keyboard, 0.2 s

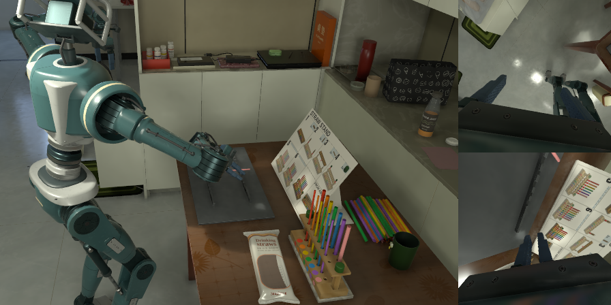R 81 900 1320, 73 68 7, 46 -56 69, 14. L -518 670 1821, 0 100 0, 66 0 -75, 110. Base. Camera 1766, 2 52 85, 100 -4 0

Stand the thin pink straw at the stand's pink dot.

R> a24 f9 w52 k13 q13 l2
